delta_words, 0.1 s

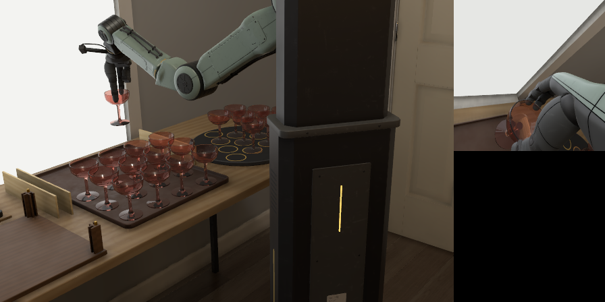R -383 494 1886, 0 100 0, -9 0 100, 75, tips 19 8 149, 31 102 150, 8 102 150, -13 51 68. Camera 1509, -1 35 94, 100 3 0

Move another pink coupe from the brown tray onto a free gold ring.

R right 47 up 7 away 28 cw 4 close 15t501512500i499494500m500493499r500500500
